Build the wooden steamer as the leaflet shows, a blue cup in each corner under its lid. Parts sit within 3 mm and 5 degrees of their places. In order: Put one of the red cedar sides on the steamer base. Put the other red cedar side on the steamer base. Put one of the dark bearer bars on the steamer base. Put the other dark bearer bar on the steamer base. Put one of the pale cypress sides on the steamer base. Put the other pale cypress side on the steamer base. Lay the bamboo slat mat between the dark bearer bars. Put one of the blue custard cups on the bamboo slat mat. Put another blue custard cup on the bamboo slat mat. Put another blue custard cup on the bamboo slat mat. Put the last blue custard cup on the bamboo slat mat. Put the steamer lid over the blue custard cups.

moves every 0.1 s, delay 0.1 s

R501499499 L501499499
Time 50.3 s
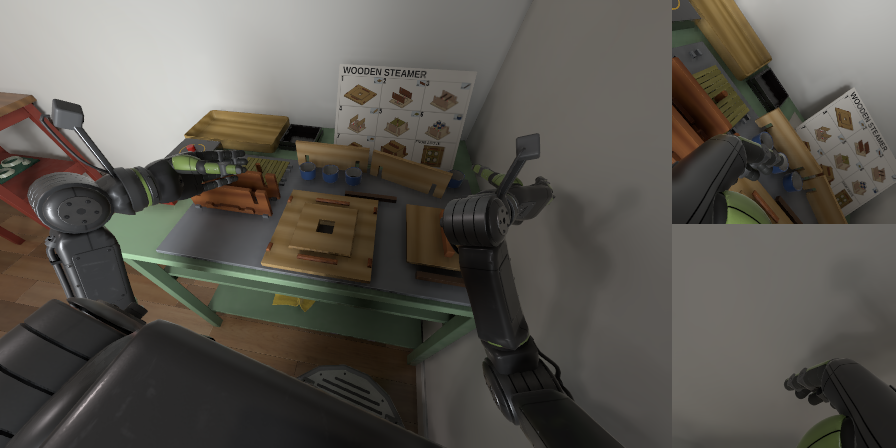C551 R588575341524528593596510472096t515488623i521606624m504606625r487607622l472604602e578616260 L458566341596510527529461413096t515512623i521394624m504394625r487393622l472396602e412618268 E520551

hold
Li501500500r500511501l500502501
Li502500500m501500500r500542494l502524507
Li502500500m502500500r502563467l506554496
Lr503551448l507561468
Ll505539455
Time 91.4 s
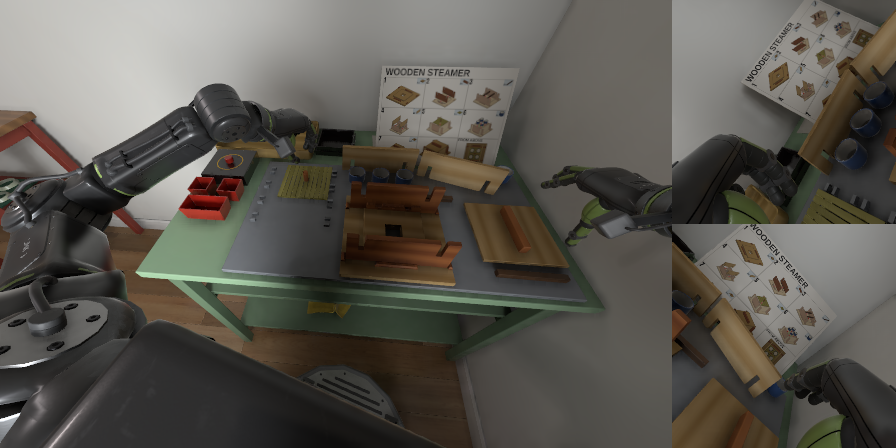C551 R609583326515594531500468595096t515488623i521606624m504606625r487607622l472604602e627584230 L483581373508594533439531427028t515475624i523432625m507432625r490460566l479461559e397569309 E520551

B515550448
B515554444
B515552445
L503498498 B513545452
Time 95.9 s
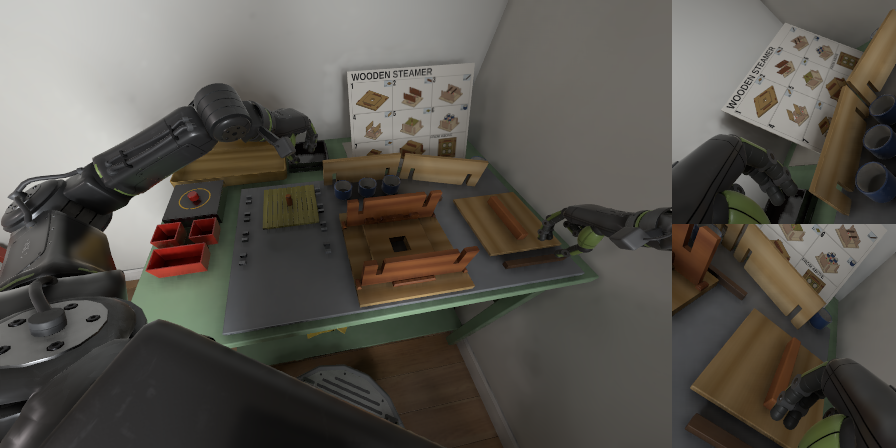C551 R623608323501600504487496599027t515526624i523568626m506568625r490540566l479539560e627586227 L483582372509594532439531427028t515475624i523432625m507432625r490460566l479461559e398569310 E520551

R503512499
R502510499499500500500
R501507499499500500500
R500505499
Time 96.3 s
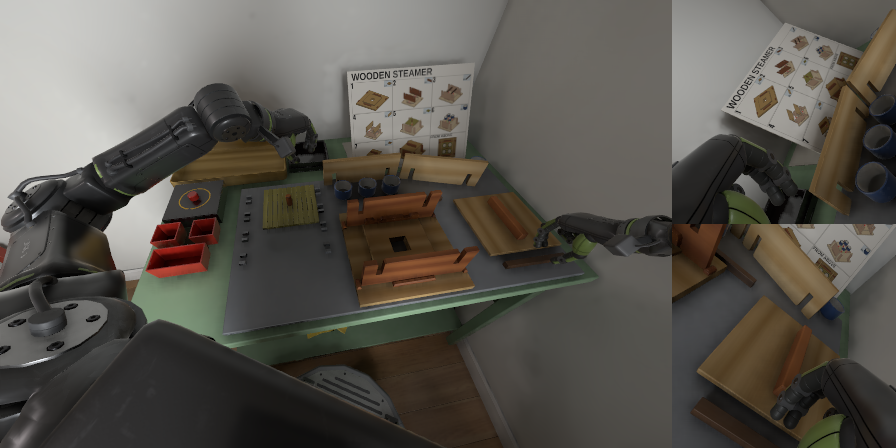C551 R625614323500600500485500599028t515525624i523568626m506568625r490540566l479539560e627587227 L483582372509594532439531427028t515475624i523432625m507432625r490460566l479461559e398569310 E520551

R500502499
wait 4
R500499500
hold
R500499499
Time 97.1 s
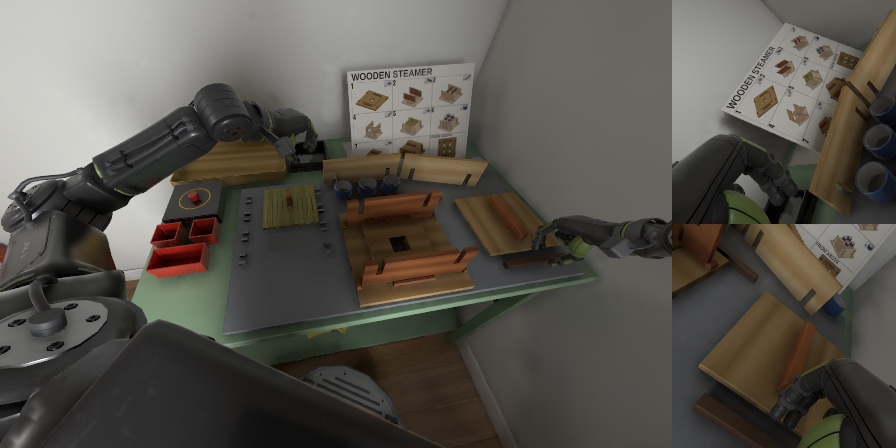C551 R625616323500600500485500599028t515525624i523568626m506568625r490540566l479539560e626588227 L483582372509594532439531427028t515475624i523432625m507432625r490460566l479461559e398569310 E520551

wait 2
R500503497
R500508495
R500510495
R500510497
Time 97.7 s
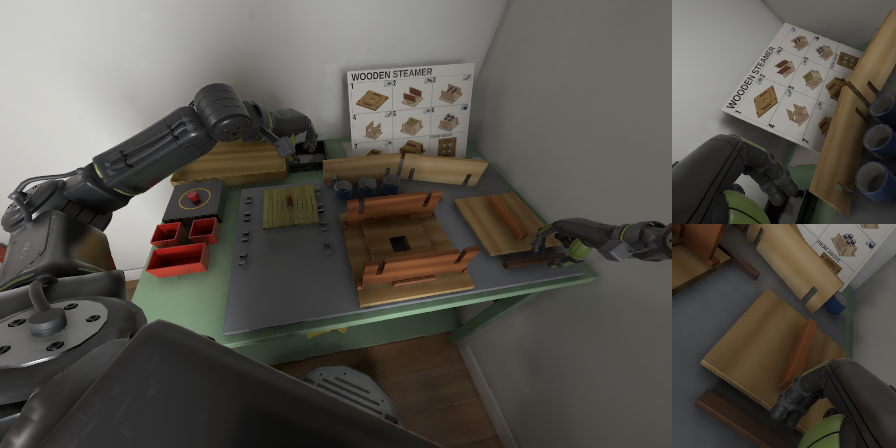C551 R625618322500600500485500599028t515525624i523568626m506568625r490540566l479539560e626588226 L483582372509594532439531427028t515475624i523432625m507432625r490460566l479461559e398569310 E520551

R500507498
R499505498
R500502496
R500500494
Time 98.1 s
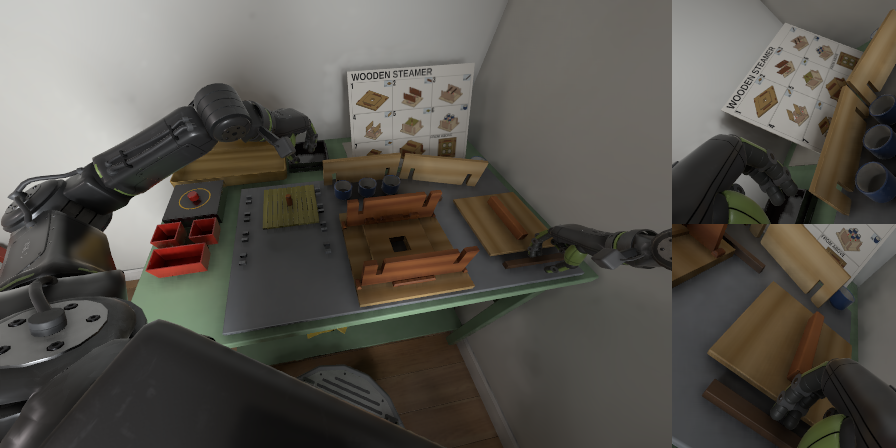C551 R625621321500600500485500599028t515525624i523568626m506568625r490540566l479539560e626589225 L483582373509594532439531427028t515475624i523432625m507432625r490460566l479461559e398569310 E520551

R500500492
R501500492
R502500492i501500499
R501500492
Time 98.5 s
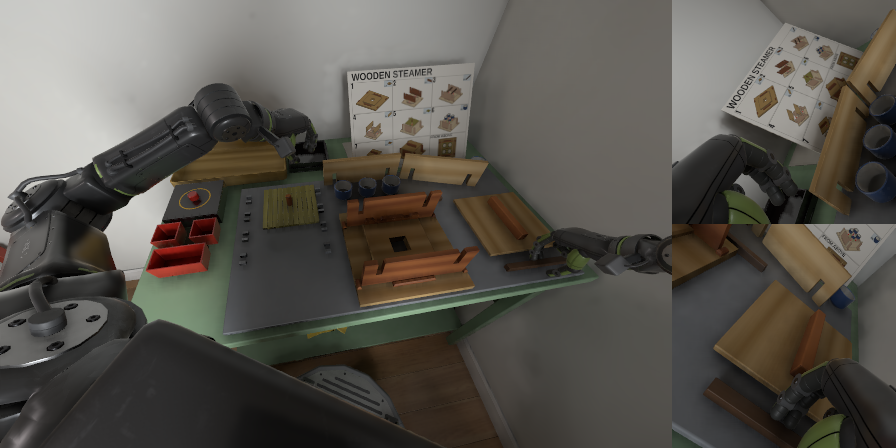C551 R626621319500600500485500599028t515525624i523568626m506568625r490540566l479539560e626589222 L483582373509594532439531427028t515475624i523432625m507432625r490460566l479461559e398569310 E520551

R501500492
R501500492
R501500493
R500500494i499500501
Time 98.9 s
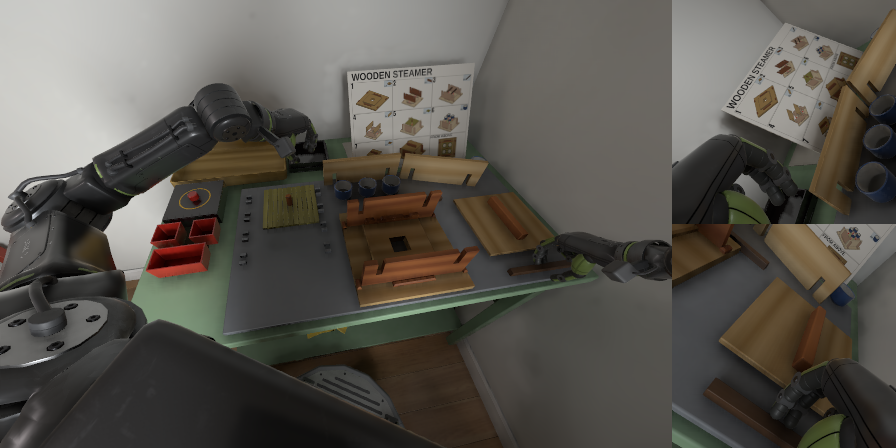C551 R626621316500600500485500599028t515525624i524568625m506569625r490540566l479539560e627588219 L483582373509594532439531427028t515475624i523432625m507432625r490460566l479461559e398569310 E520551

R500496496
R500492500
R499490505
R498492507500499500500
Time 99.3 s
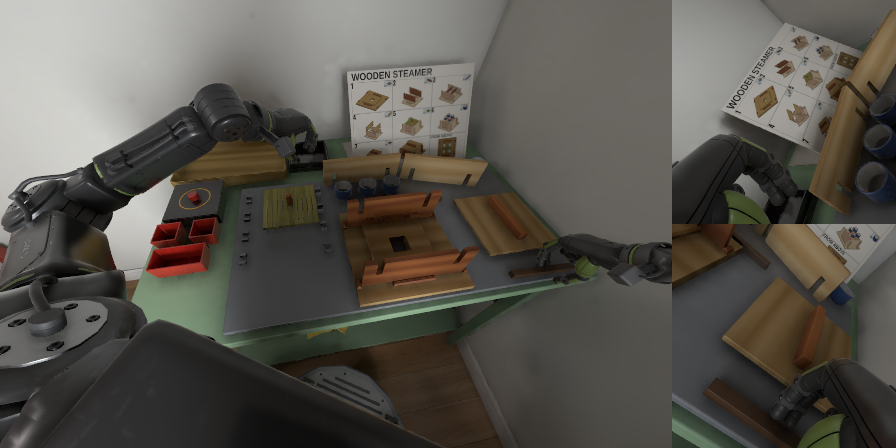C551 R626620315500600500485500599028t515525624i523568626m506568625r490540566l479539560e628587218 L483582373509594532439531427028t515475624i523432625m507432625r490460566l479461559e398569310 E520551

R499494505
R499497501
hold
hold
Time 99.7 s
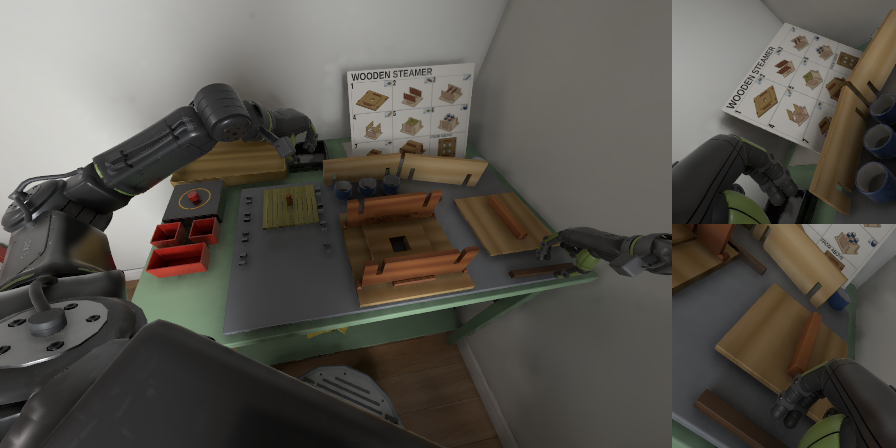C551 R626618317500600500484500599028t515525624i523568626m506568625r490540566l479539560e627587221 L483582373509594532439531427028t515475624i523432625m507432625r490460566l479461559e398569310 E520551

R500505499500502500500
R499511498500503500500
R499513498
R500511499
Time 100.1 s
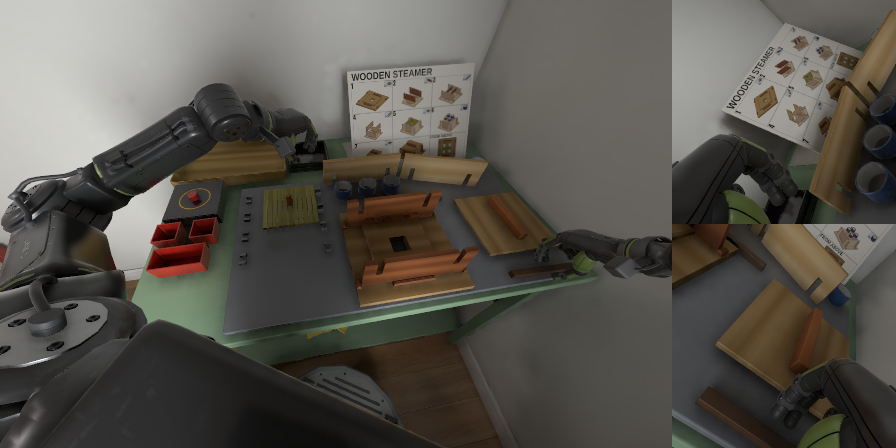C551 R626621317500600500486500599028t515525624i523568626m506568625r490540566l479539560e627588220 L483582373509594532439531427028t515475624i523432625m507432625r490460566l479461559e398569310 E520551

R500506499
R499502499
hold
Rt500506500i500494500m500494500
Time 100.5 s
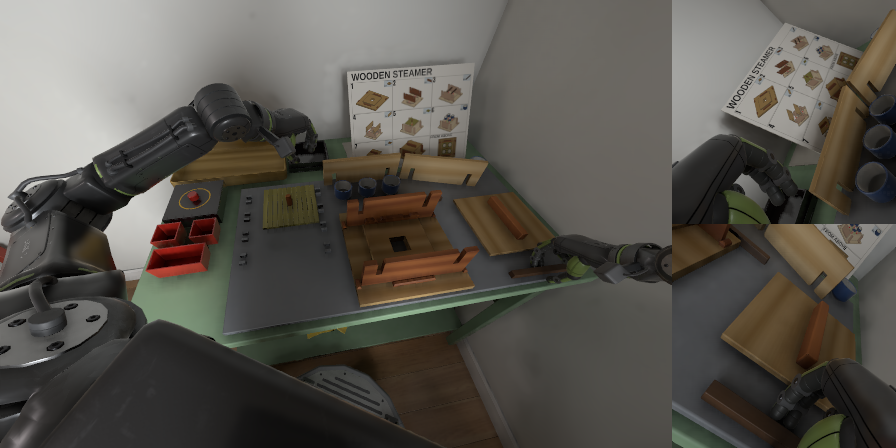C551 R626624317500600500486500599028t515525624i523568626m506568625r490540566l479539560e626589219 L483582373509594532439531427028t515475624i523432625m507432625r490460566l479461559e398569310 E520551

Rt500511500m500490500
Rt500505500i500493500m500495500
Rt500505500i500494500m500495500
Rt501503499i500497499m500498499
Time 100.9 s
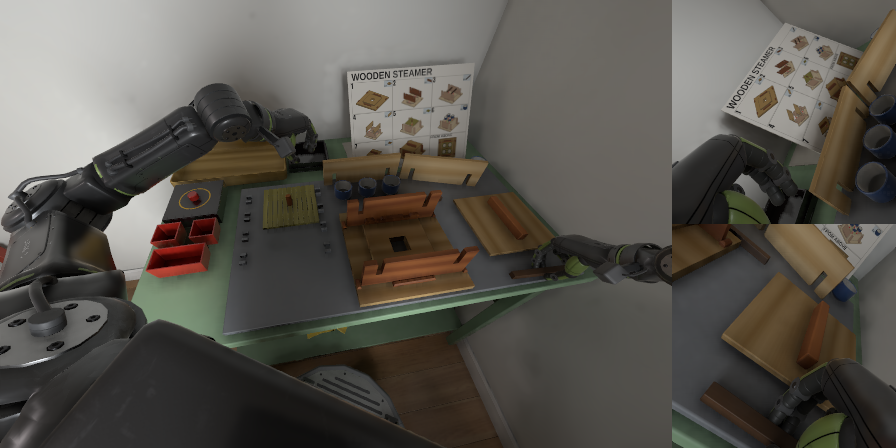C551 R626624317500600500486500599014t515532625i523562626m506561625r490540566l479539560e626589219 L483582373509594532439531427028t515475624i523432625m507432625r490460566l479461559e398569310 E520551

Rt501512496i499494497m499494497r500500497l500500498
Rt502520492i499491496m499491495l501500497
Rt502521492m499491496r500500497
R500498499i498490496m500491496r500500497l501501497
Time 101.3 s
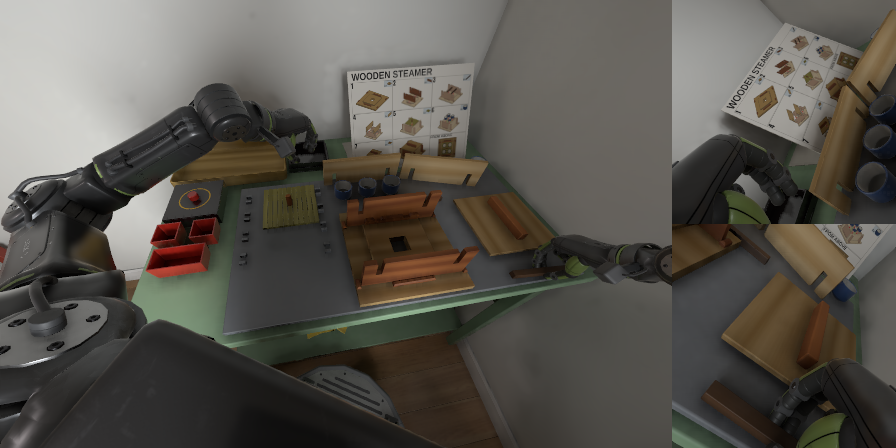C551 R626624317500600500486500599010t515535624i524560625m506559624r490540564l479539557e626589219 L483582373509594532439531427028t515475624i523432625m507432625r490460566l479461559e398569310 E520551

R500494499m500490496r500500497
R500488500r500500497l500500498
R499482500i499490497r500500497l500500498
R496477500500498500500
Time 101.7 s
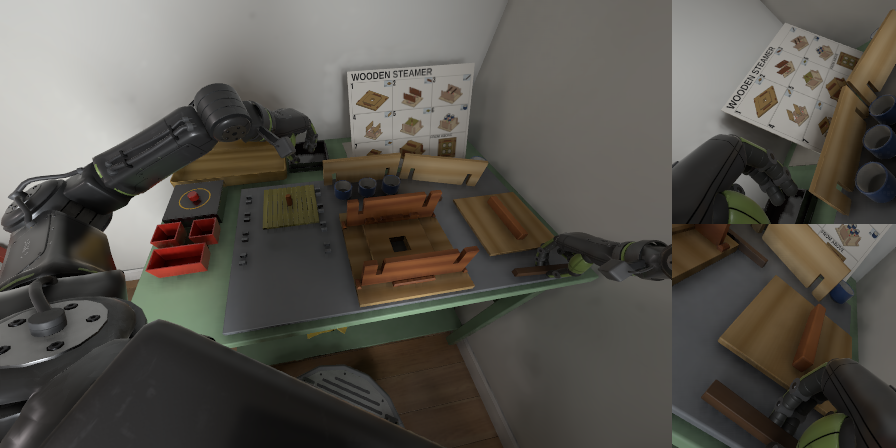C551 R626621317500600500486500599010t515535624i523560625m507559625r491540560l479540555e627588220 L483582373509594532439531427028t515475624i523432625m507432625r490460566l479461559e398569310 E520551

R487468502500494500500r500501497l500501498
R478462504500490500500
R469464507500485500500
R464469508500482500500r499501499l500501499
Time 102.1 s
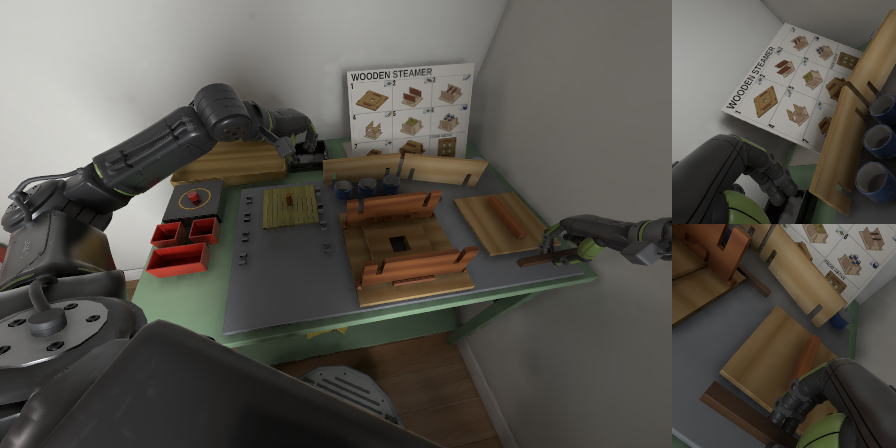C551 R619608318500600500476500597010t515535624i524559625m507559625r491541557l479541552e628585224 L483582373509594532439531427028t515475624i523432625m507432625r490460566l479461559e398569310 E520551

R462475509500481500500
R461480509500482500500
R462484508500482500500r500501499l500501499
R462486508500481500500
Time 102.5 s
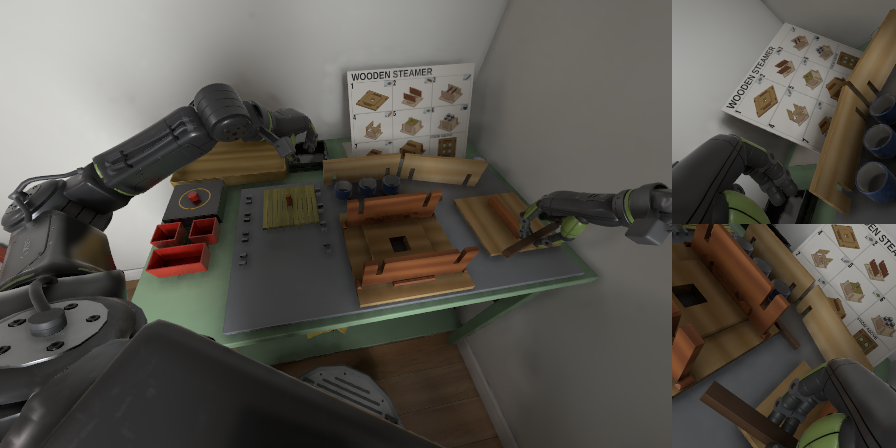C551 R603598322500600500450500587010t515535624i524559625m507559625r490542557l478542552e626584235 L483582372509594532439531427028t515475624i523432625m507432625r490460566l479461559e398569310 E520551

R462488509500481500500
R462490509500482500500
R462491509500482501500
R462492509500482501500
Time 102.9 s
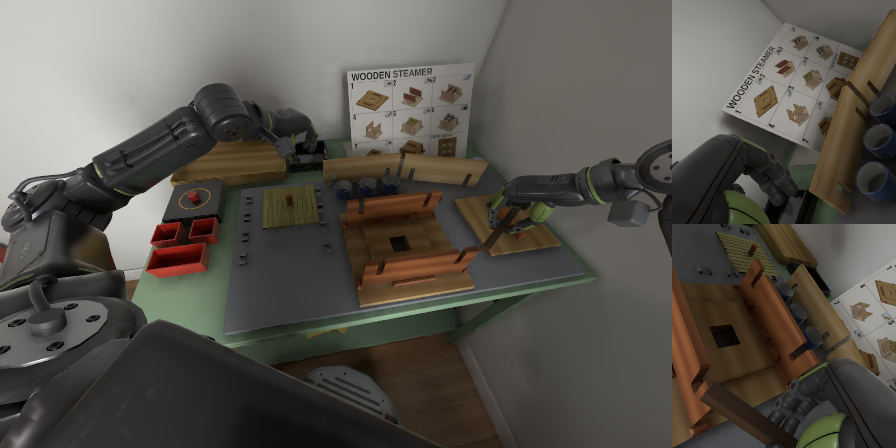C551 R587593326501600500428501570010t515535624i524559625m507559625r490543556l478542551e622583248 L483582372509594532439531427028t515475624i523432625m507432625r490460566l479461559e398569310 E520551

R463494508500481500500
R463496508501481500500
R463498508501482500500
R463500509500482500500
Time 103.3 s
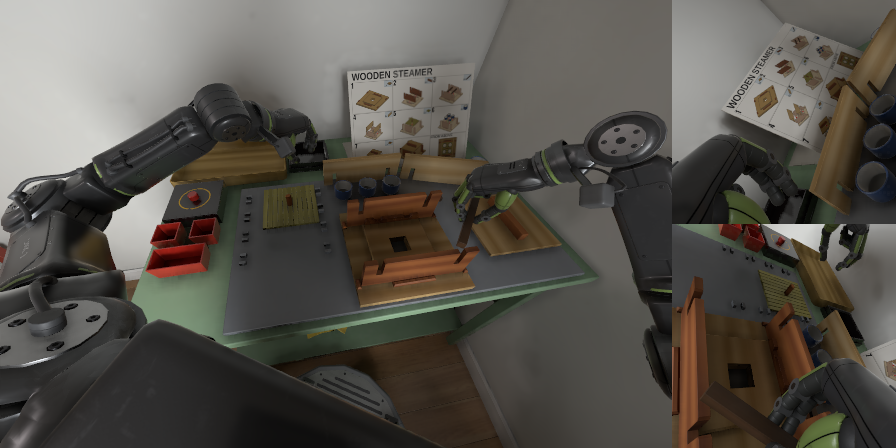C551 R571592331500600500412500547010t515535624i524559625m507559625r490543556l478542551e615582261 L483582372509594532439531427028t515475624i523432625m507432625r490460566l479461559e398569310 E520551

R465503508500483500500
R468505507500485501500
R477508504500489501500
R487509502501493500500
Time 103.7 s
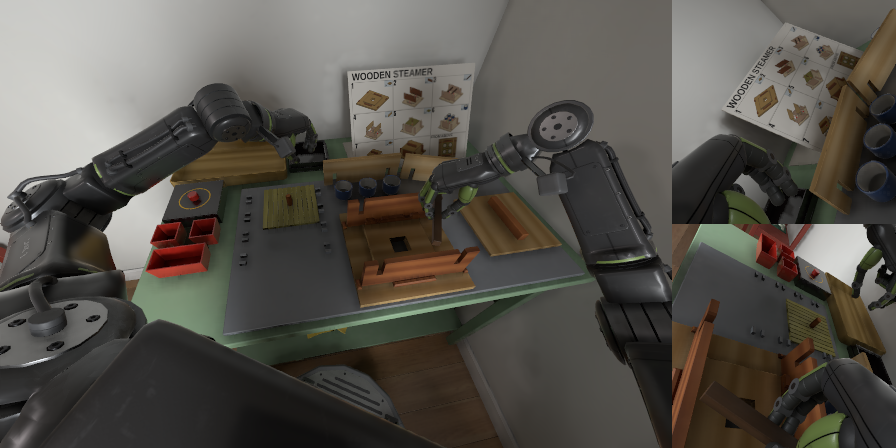C551 R555594335500600500403500523010t515535624i524559625m507559625r490543556l478542551e605582272 L483582372509594532439531427028t515475624i523432625m507432625r490460566l479461559e398569309 E520551

R495506500501497500500
hold
hold
R501499499500500500500
hold
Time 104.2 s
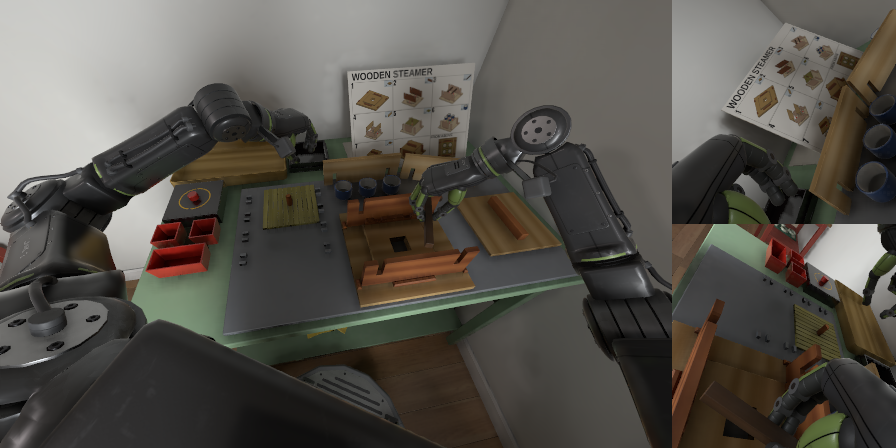C551 R554596335500600500402500521010t515535624i524559625m507559625r490543556l478542551e603583273 L483582372509594532439531427028t515475624i523432625m507432625r490460566l479461559e398569310 E520551

R500500499
R501506499501500501500
R501513499501499502500
R501516500501497502500
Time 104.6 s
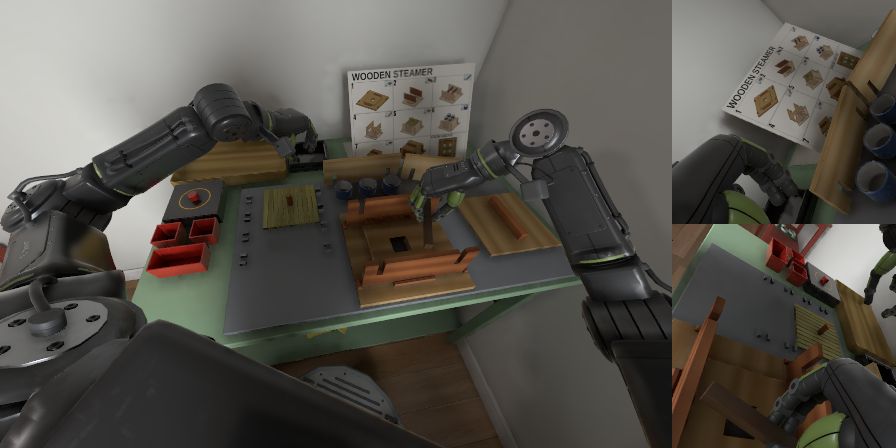C551 R554598335499600501402499520010t515535624i524559625m507559625r490543556l478542551e604583272 L483582372509594532439531427028t515475624i523432625m507432625r490460566l479461559e398569309 E520551

R501516500501494502500
R500515499500489501500
R500514499500486501500
R500514499500484500500
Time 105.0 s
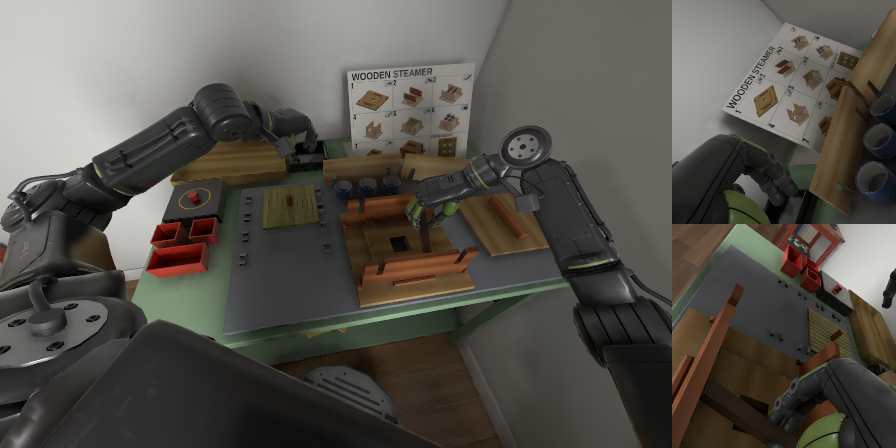C551 R554605335497600501400497509010t515535624i524559625m507559625r490543556l478542551e602587272 L483582372509594532439531427028t515475624i523432625m507432625r490460566l479461559e398569310 E520551

R501514499500484500500
R501512499501486500500
R501510499501489500500
R501509498500494500500
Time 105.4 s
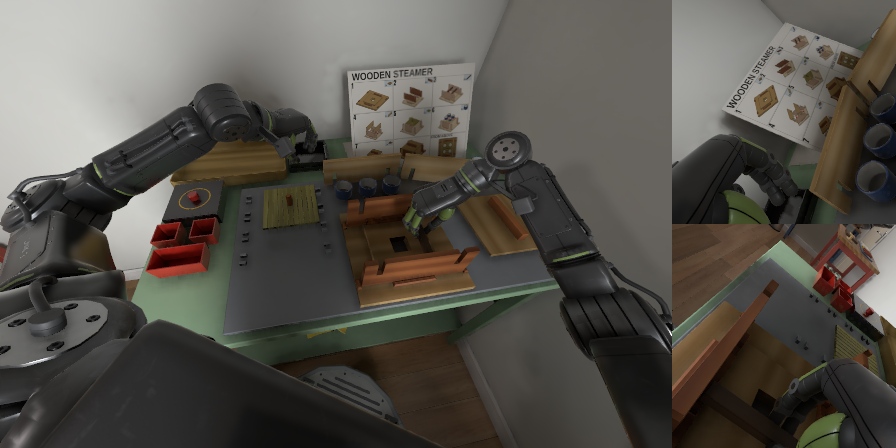C551 R554611336497600501401497487010t515535624i524559625m507559625r490543556l478542551e599586274 L483582372509594532439531427028t515475624i523432625m507432625r490460566l479461559e398569309 E520551

R500508499
R500508499500499500500
R500506499
hold
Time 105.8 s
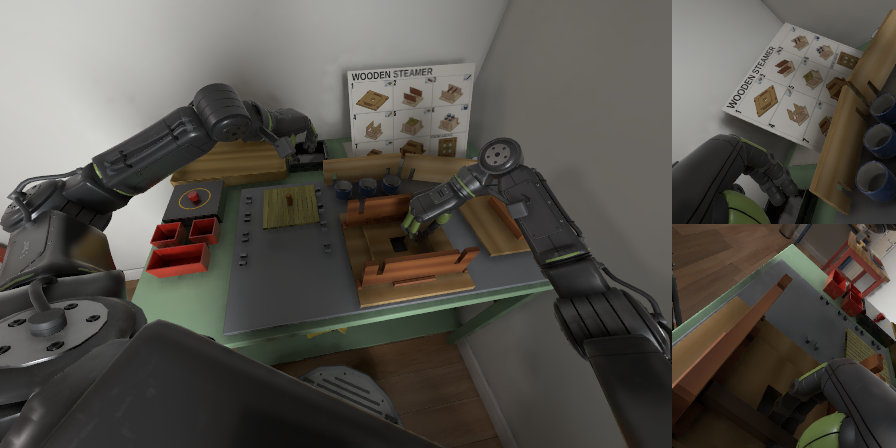C551 R554615336497600501402497483010t515535624i524559625m507559625r490543556l478542551e598587275 L483582372509594532439531427028t515475624i523432625m507432625r490460566l479461559e398569309 E520551

hold
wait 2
R501499498
hold
hold
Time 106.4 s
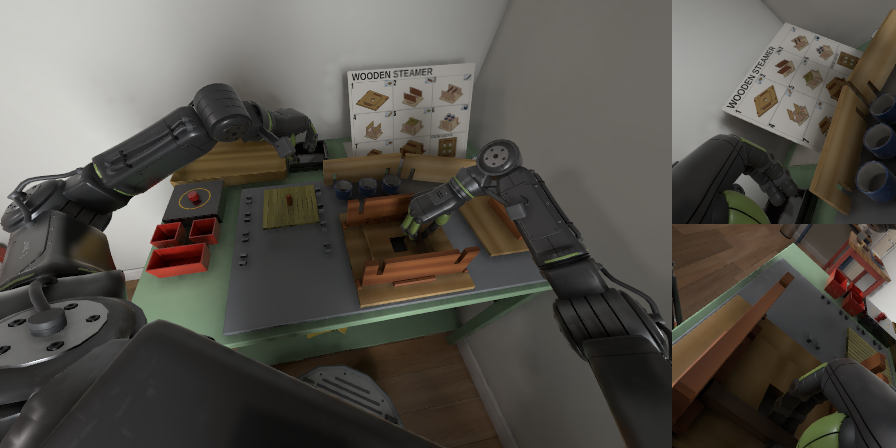C551 R554616335497600501402497483010t515535624i524559625m507559625r490543556l478542551e598588274 L483582372509594532439531427028t515475624i523432625m507432625r490460566l479461559e398569309 E520551

R501499499
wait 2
Rt501515495i499493498m499492497
Rt500505499i500498499m500497499
Rt500499500i500501500m500501500
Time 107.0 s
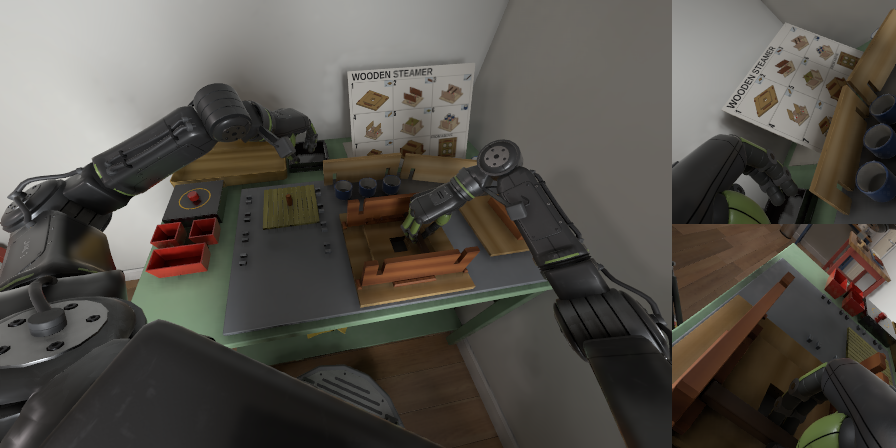C551 R554616335497600501402497483010t515535624i524560625m507560625r490543556l478542551e598588274 L483582372509594532439531427028t515475624i523432625m507432625r490460566l479461559e398569309 E520551

Rt500497500i500503500m500503500
R501500499t500495500i500505500m500505500
Rt500493500i500506500m500507500r500500503l501498503
Rt500495500m500505500r500499504l501497504
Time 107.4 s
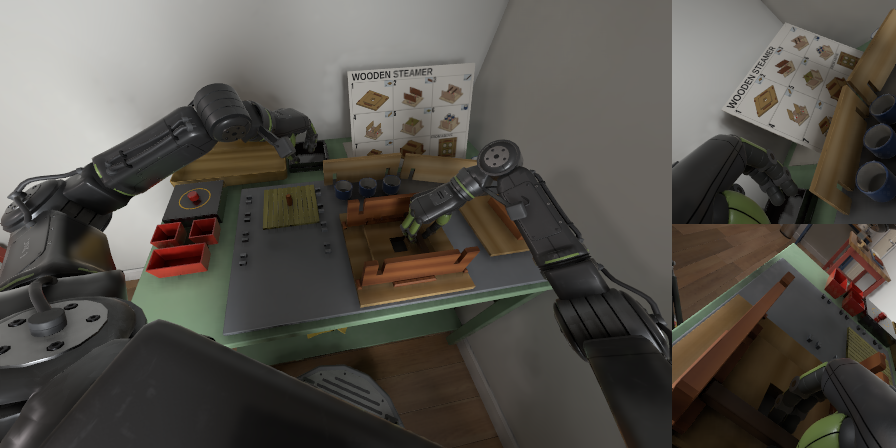C551 R554616336497600501402497483018t515530624i524564625m507564625r490543556l478542551e598588274 L483582372509594532439531427028t515475624i523432625m507432625r490460566l479461559e398569309 E520551

Rr500498507l500499503
R500497498r500499504l500499502
R501489498r500500504l500500502
R502480500501501500500t500499500i500501500m500501500r500500502
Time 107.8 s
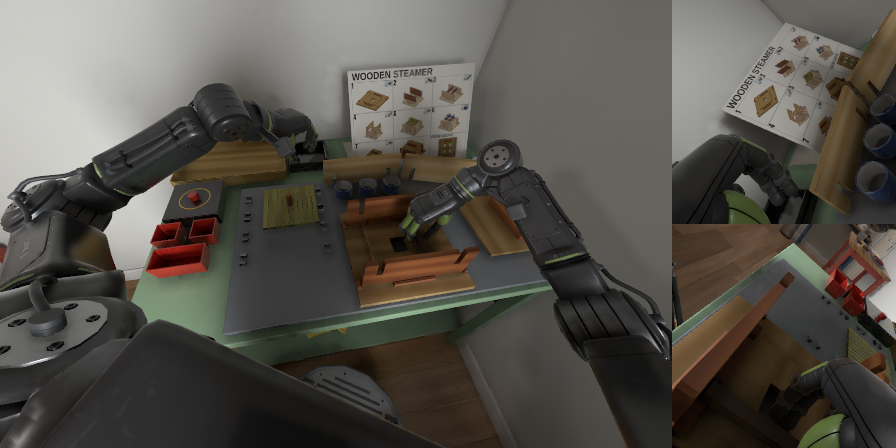C551 R554615335497600501402497483026t515527624i524567625m507567625r490541562l478540555e598588274 L483582372509594532439531427028t515475624i523432625m507432625r490460566l479461559e398569309 E520551

R503472504502506499500r500500502l500500502
R503468508503512500500r500500502
R504471511504516500500r500500502l500500502
R505476513505518500500r500499501
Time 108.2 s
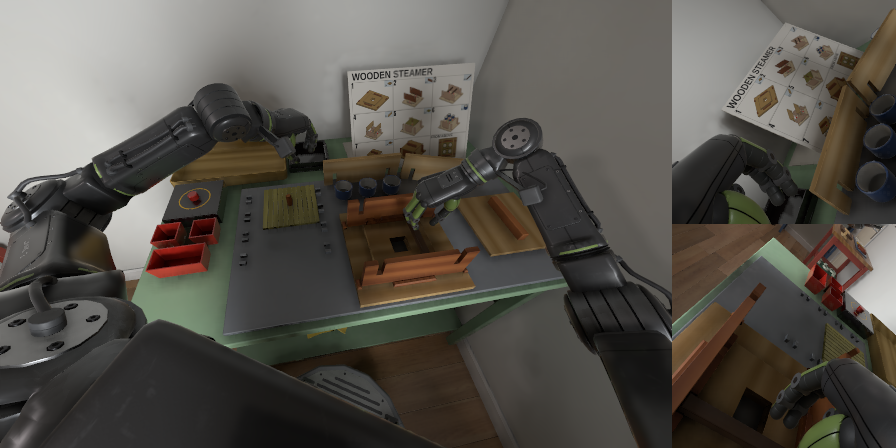C551 R555604338497600504400498494027t515526624i524568625m507568625r490541565l478540557e599584275 L483582372509594532439531427028t515475624i523432625m507432625r490460566l479461559e398569309 E520551

R505481513505518501500
R504484513505518501500l501500501
R504486514505518502500
R504488514504518502500
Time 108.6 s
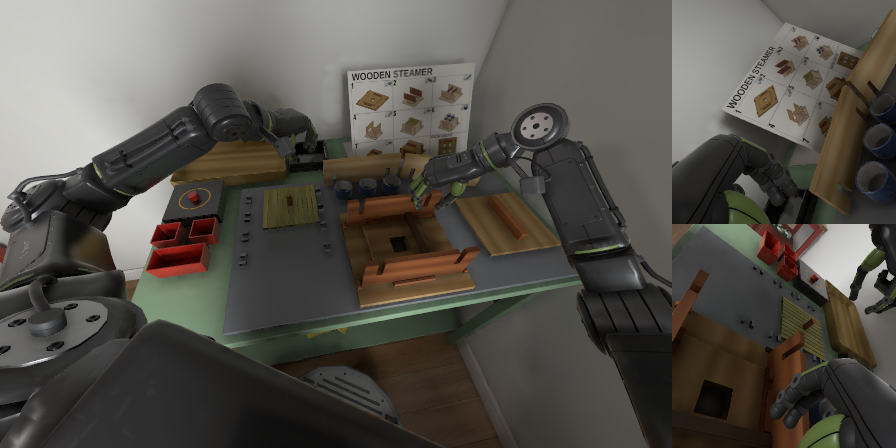C551 R557596345499599512402496521027t515526624i524568625m507568625r490540566l479540559e602582274 L483582372509594532439531427028t515475624i523432625m507432625r490460566l479461559e398569309 E520551

R505490514503518502500l500499501e505496498
R505490514503518502500e504496499
R505491514502518502500
R504493514501519503500
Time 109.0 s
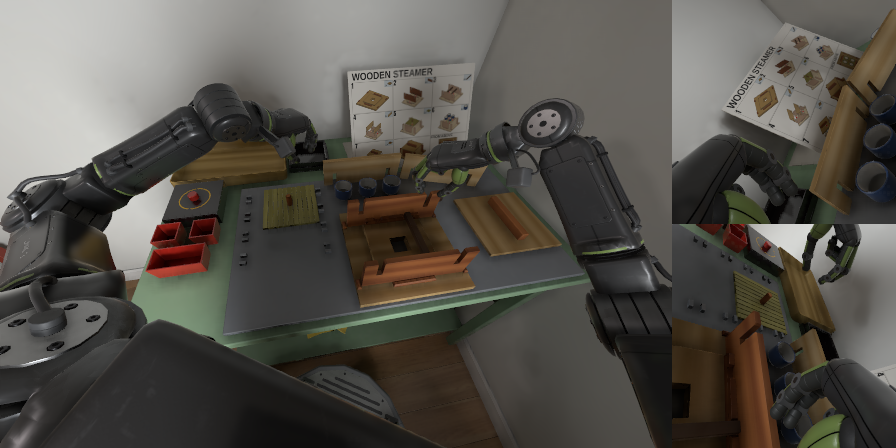C551 R559592352500599516412492546027t515526624i524568625m507568625r490540566l479539560e604581274 L483582372509594532439531427028t515475624i523432625m507432625r490460566l479461559e398569309 E520551

R504494515500519503500
R504496515500518502500
R504497515499518502500
R505498515498518502500
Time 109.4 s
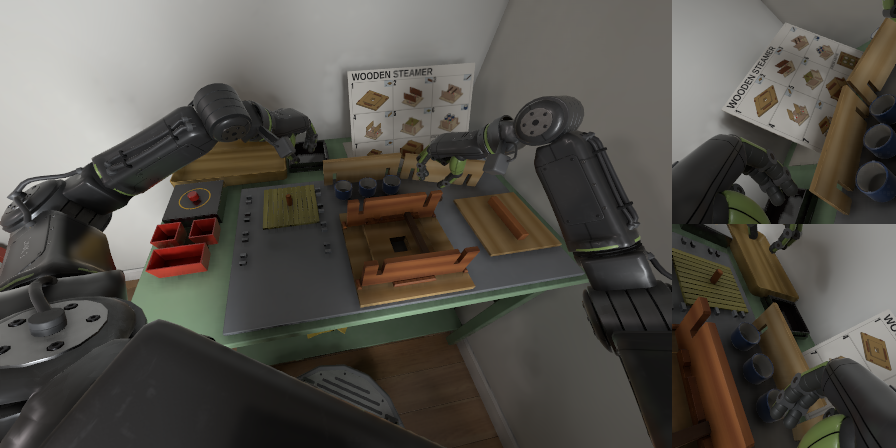C551 R560590359500599515428490569027t515526624i524568625m507568625r490540566l479539560e603580275 L483582372509594532439531427028t515475624i523432625m507432625r490460566l479461559e398569309 E520551

R505500515498518502500
R505502515497518502500
R505506515496518502500
R505509515496518502500
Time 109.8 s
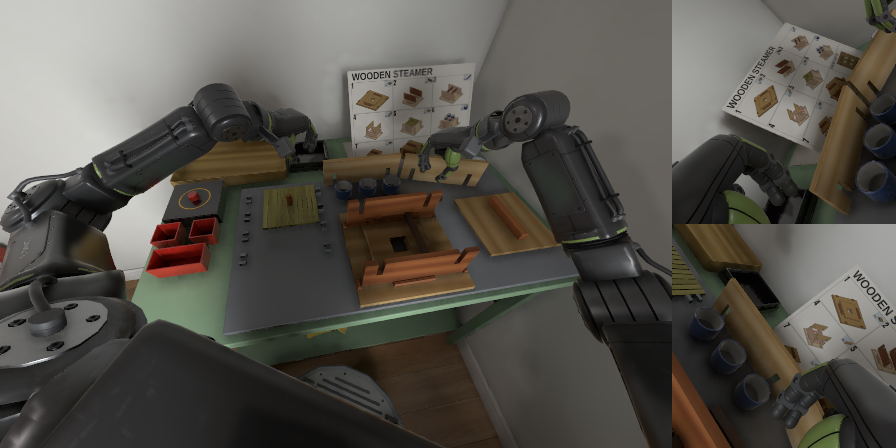C551 R562591366500599510450491586027t515526624i524568625m507568625r490540566l479539560e600579277 L483582372509594532439531427028t515475624i523432625m507432625r490460566l479461559e398569309 E520551

R504514515496518501500
R504520515496518501500
R503530513496515501500
R503537509496512500500
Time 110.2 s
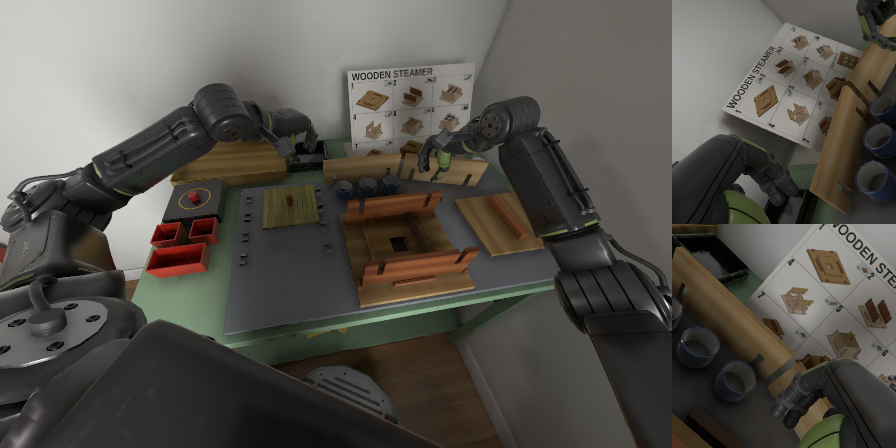C551 R564599372500600503474497596027t515526624i524568625m507568625r490540566l479539560e595579281 L483582372509594532439531427028t515475624i523432625m507432625r490460566l479461559e398569309 E520551

R503532505498507500500
R502522501
R501510499
hold
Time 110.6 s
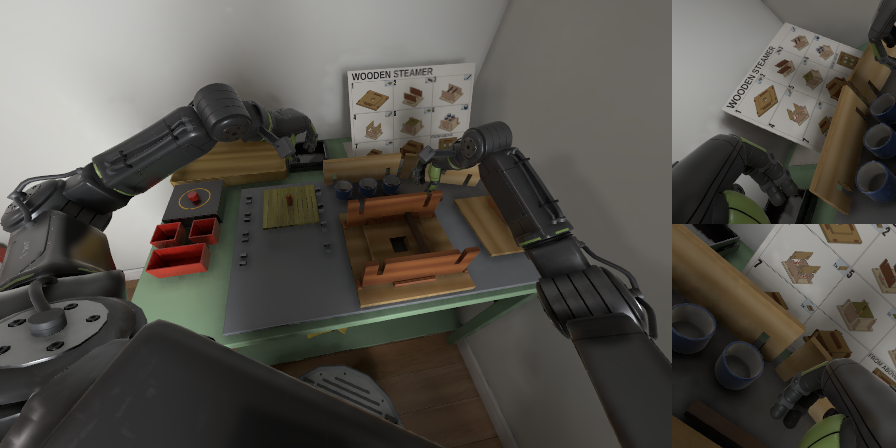C551 R565611374500600500482500598027t515526624i524568625m507568625r490540566l479539560e591583281 L483582372509594532439531427028t515475624i523432625m507432625r490460566l479461559e398569309 E520551

hold
R499506501500501500500
R499514504
R498518505
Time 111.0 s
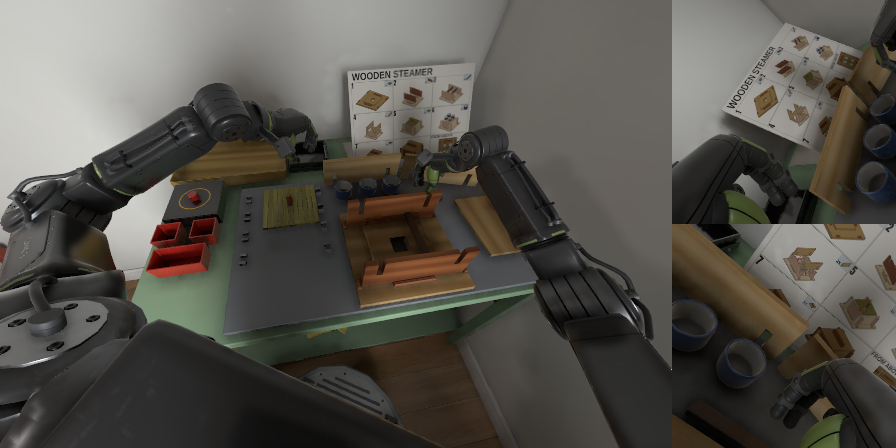C551 R564614375500600500483500599027t515526624i524568625m507568625r490540566l479539560e591584281 L483582372509594532439531427028t515475624i523432625m507432625r490460566l479461559e398569309 E520551

R498517504
R499514502
R500509500
R500503501
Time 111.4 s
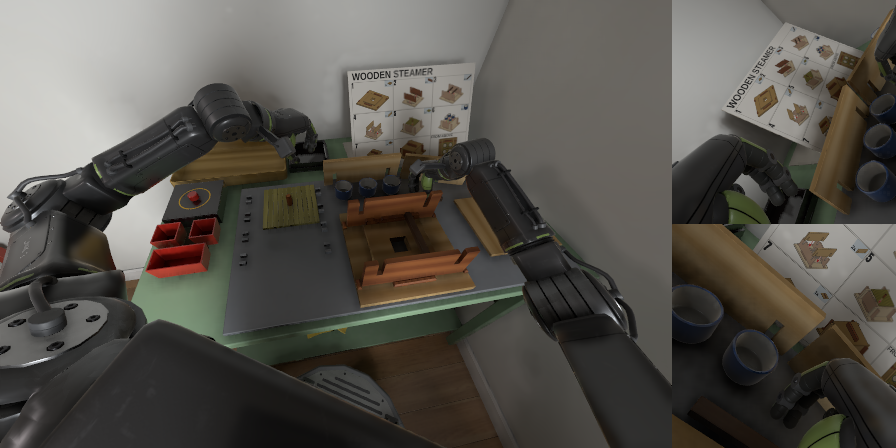C551 R564621377500600500483500599027t515526624i524568625m507568625r490540566l479539560e588586281 L483582372509594532439531427028t515475624i523432625m507432625r490460566l479461559e398569309 E520551

R500500504
R499498506
R499498506
R499498505
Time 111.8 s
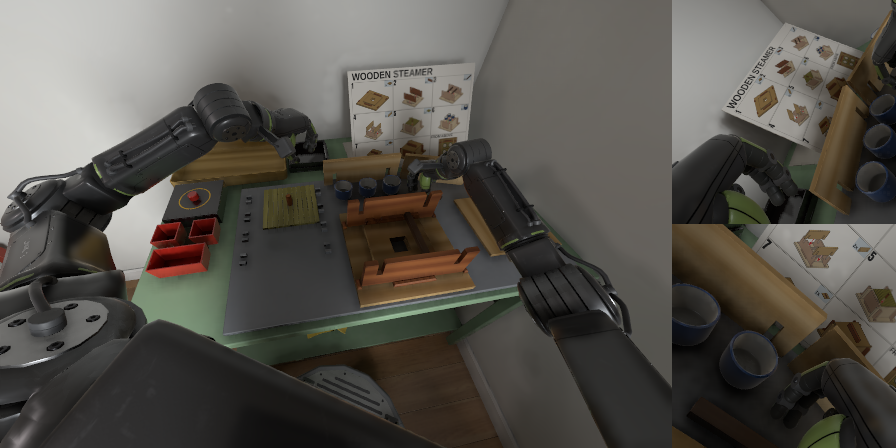C551 R563621379500600500483500599028t515526624i524568625m507568625r490540566l479539560e586585282 L483582372509594532439531427028t515475624i523432625m507432625r490460566l479461559e398569309 E520551

R500499505
R499499506
R499499506
R499499505
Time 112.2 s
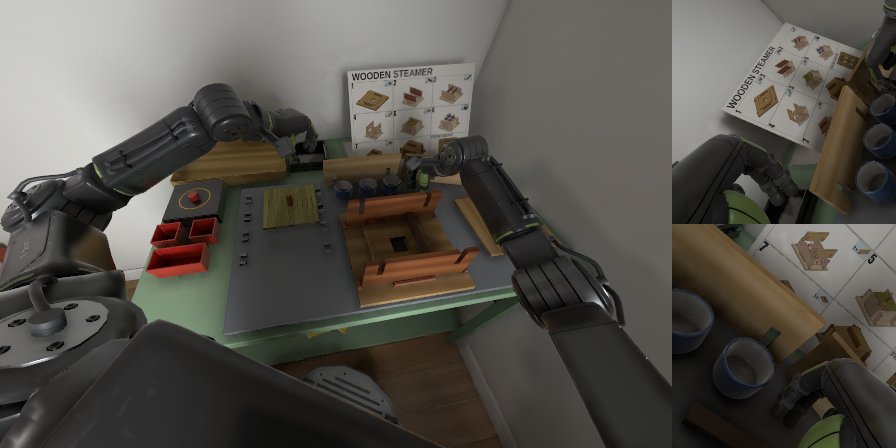C551 R563621382500600500483500599028t515525624i524568625m507568625r490540566l479539560e584583285 L483582372509594532439531427028t515475624i523432625m507432625r490460566l479461559e398569309 E520551

R500498504t501500501
R501495501
R501492496
R502491492
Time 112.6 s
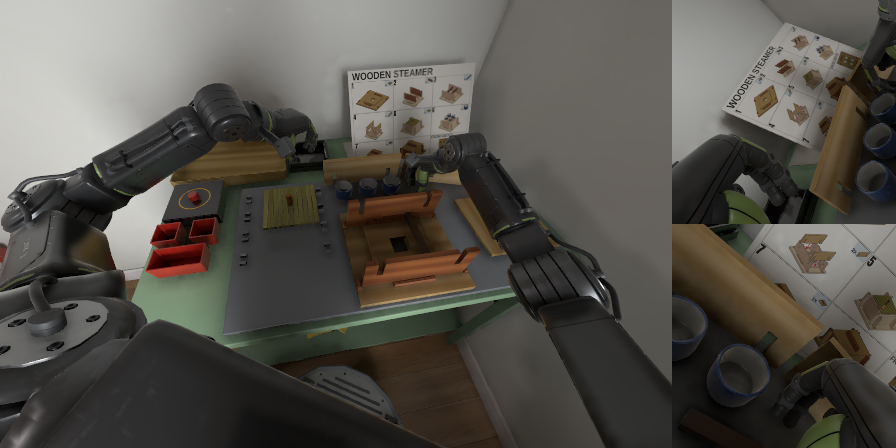C551 R563620384500600500483500599028t515525625i524568625m507568625r490540566l479539560e582581286 L483582372509594532439531427028t515475624i523432625m507432625r490460566l479461559e398569309 E520551

R502493489
R501496492t500500499
hold
hold
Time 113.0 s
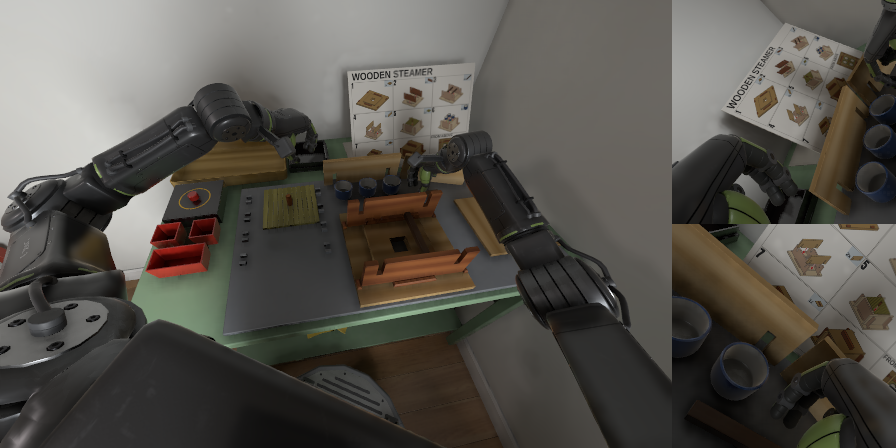C551 R563618381500600500483500599028t516525624i524568625m507568625r490540566l479539560e585583284 L483582372509594532439531427028t515475624i523432625m507432625r490460566l479461559e398569310 E520551

hold
R504500498500498500500
R507502496500496500500
R508507496500496500500
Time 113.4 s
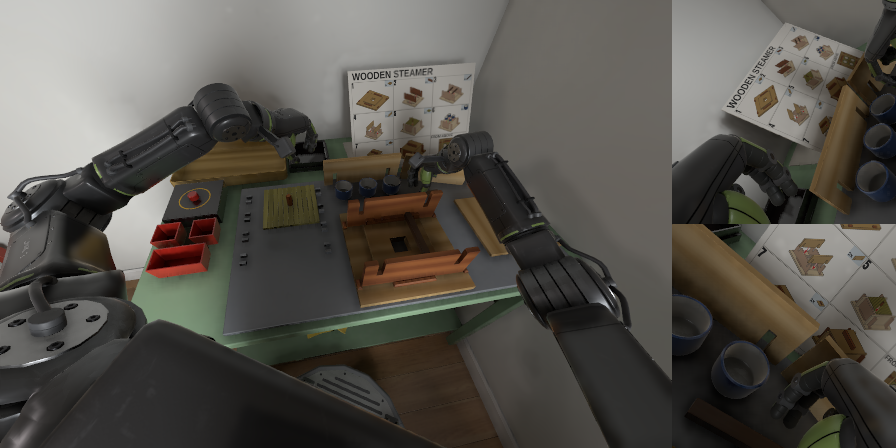C551 R564619381500600500480500598028t516525624i524568625m507568625r490540566l479539560e586583284 L483582372509594532439531427028t515475624i523432625m507432625r490460566l479461559e398569309 E520551

R506510497501496500500
R503511498
R502509498500499500500
R500505498
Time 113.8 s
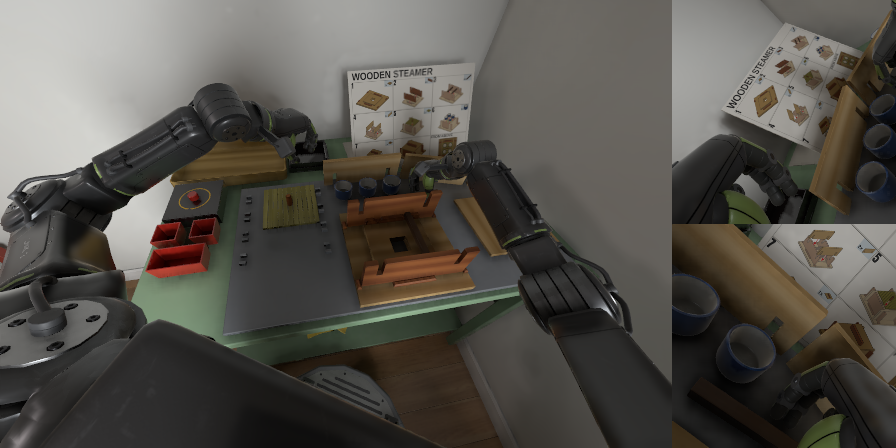C551 R566623380500600501477499597028t516525624i524568625m507568625r490540566l479539560e586584283 L483582372509594532439531427028t515475624i523432625m507432625r490460566l479461559e398569309 E520551

hold
hold
Rt499505500i500494500m500494500
Rt500502500i500498500m500499500
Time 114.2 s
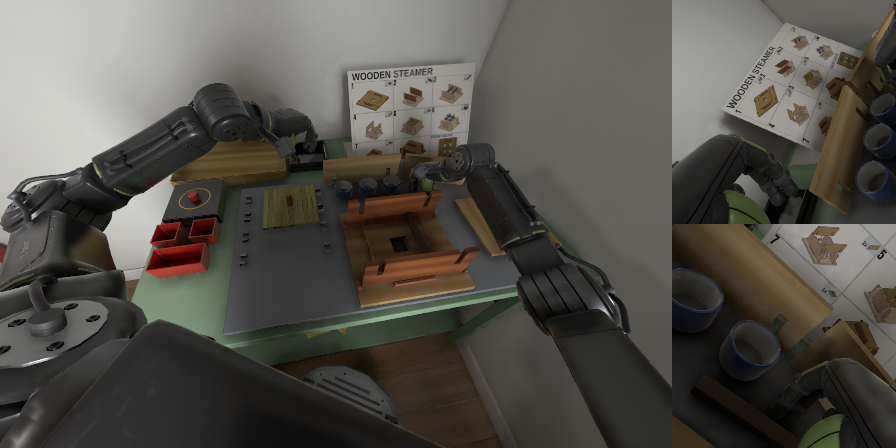C551 R566624380500600500477500597028t515525624i524568625m507568625r490540566l479539560e586585283 L483582372509594532439531427028t515475624i523432625m507432625r490460566l479461559e398569309 E520551

R501499499t500508499i499496499m499496499r500500499l500501498
Rt500503500i500495500m500495500r500501500l501500500
Ri500496500m500496500
Rt500501501i500496501m500496501r500500501l500500501
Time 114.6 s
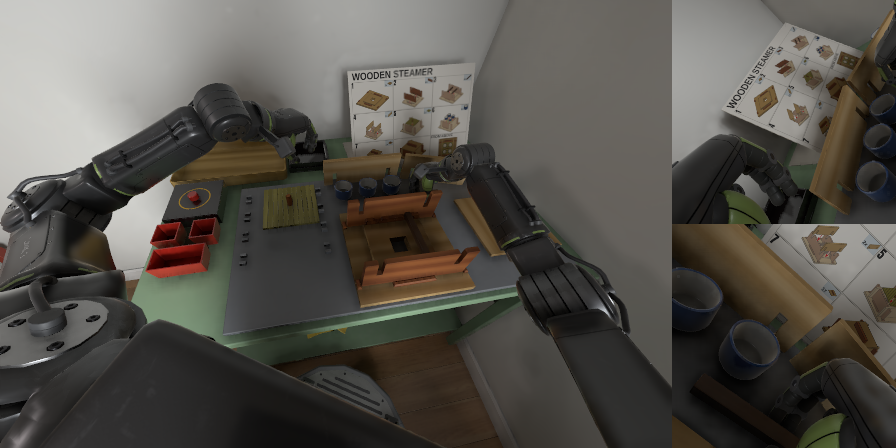C551 R566624380500600500477500597016t515531624i524562625m506562625r490540566l479539559e586585283 L483582372509594532439531427028t515475624i523432625m507432625r490460566l479461559e398569309 E520551

Rt500502500i500496500m500496500
Rt500503500i500497500
Rt500503499i500497499m500498499
Rt501512497i499494498m499495498r500500498l500500498
